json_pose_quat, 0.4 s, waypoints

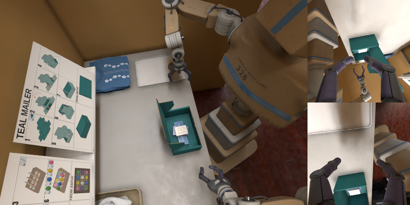R 229 -339 930, -1 13 -99, -85 52 8, 91, tips 0 -54 146, 0 54 146. L 430 167 978, -13 -70 -70, 92 -34 17, 26, tips 0 21 146, 0 -21 147. Base. Camera 643 197 1942, -17 -43 -89, -85 52 -9
{"right": {"position": [0.229, -0.339, 0.930], "rotation": [0.025, -0.488, 0.871, 0.059], "gripper": 0.091, "thumb": [0.000, -0.054, 0.146], "index": [0.000, 0.054, 0.146]}, "left": {"position": [0.430, 0.167, 0.978], "rotation": [0.282, 0.775, 0.498, -0.266], "gripper": 0.026, "thumb": [0.000, 0.021, 0.146], "index": [0.000, -0.021, 0.147]}, "base": [0.000, 0.000, 0.000]}

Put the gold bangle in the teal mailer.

{"right": {"position": [0.165, -0.499, 0.921], "rotation": [0.009, -0.258, 0.966, 0.003], "thumb": [0.000, -0.055, 0.146], "index": [0.000, 0.053, 0.147]}, "left": {"position": [0.429, 0.166, 0.979], "rotation": [0.282, 0.776, 0.498, -0.266]}}
